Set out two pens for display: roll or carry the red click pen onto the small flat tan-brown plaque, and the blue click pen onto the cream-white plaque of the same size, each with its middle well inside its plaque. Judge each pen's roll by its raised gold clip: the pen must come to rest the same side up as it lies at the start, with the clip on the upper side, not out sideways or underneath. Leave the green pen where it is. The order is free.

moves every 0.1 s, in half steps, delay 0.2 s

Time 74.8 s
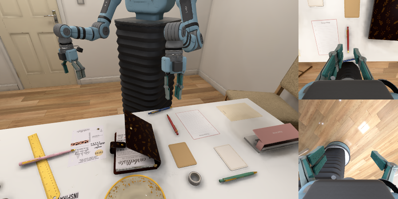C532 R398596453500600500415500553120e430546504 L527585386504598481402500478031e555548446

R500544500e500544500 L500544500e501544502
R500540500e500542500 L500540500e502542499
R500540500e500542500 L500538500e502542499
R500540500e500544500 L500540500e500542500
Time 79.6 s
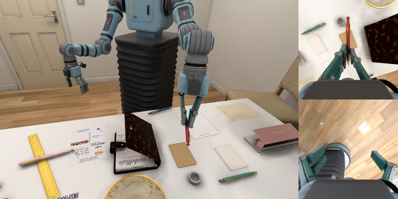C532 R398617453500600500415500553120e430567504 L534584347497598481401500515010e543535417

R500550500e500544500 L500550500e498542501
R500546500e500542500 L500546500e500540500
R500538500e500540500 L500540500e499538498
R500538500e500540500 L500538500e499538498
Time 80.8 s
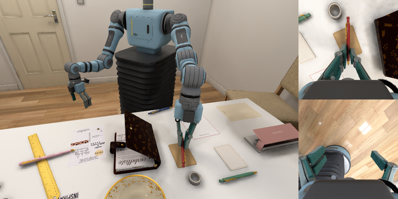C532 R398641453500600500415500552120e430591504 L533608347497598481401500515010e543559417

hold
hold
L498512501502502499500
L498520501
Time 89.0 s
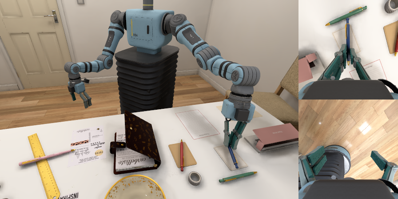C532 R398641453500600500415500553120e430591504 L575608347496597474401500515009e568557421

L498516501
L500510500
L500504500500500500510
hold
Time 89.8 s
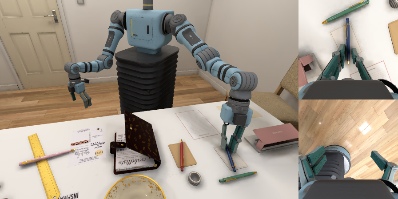C532 R398641453500600500415500552120e430591504 L575612347496597474401500516019e568558421

L500484500500500500505
L498466501500500500521
L499444507
L498432514500500500540
L496424527500500500540
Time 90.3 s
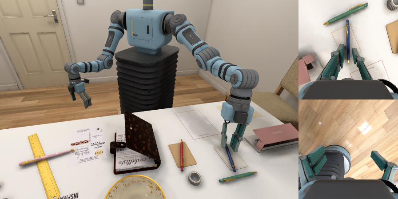C532 R398641453500600500415500553120e430591504 L574607347496597474401500516038e569557421

L491428539501500502540
L490442541503500501540
L493458535503502501535
L496478522
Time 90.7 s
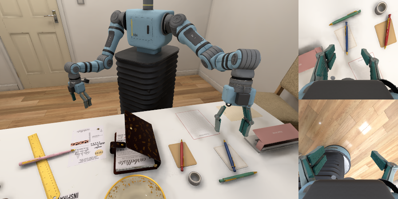C532 R398641453500600500415500552120e430591504 L573592353497596473401501515095e577557425

hold
hold
hold
hold
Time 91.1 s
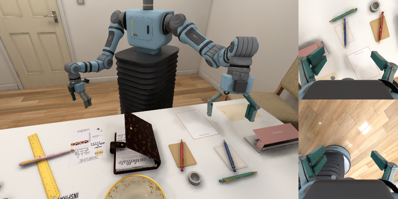C532 R398641453500600500415500552120e430591504 L572588356497597474401501516119e579556426

hold
hold
hold
hold
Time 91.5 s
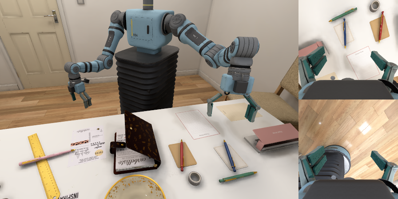C532 R398641453500600500415500553120e430591504 L572588356496597475401500516120e579556426

hold
hold
hold
hold
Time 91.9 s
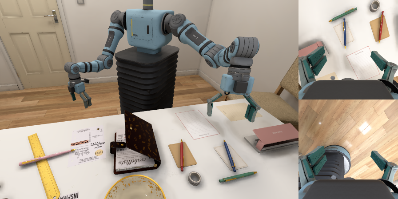C532 R398641453500600500415500553120e430591504 L572588356496597475401500516120e579556426

done
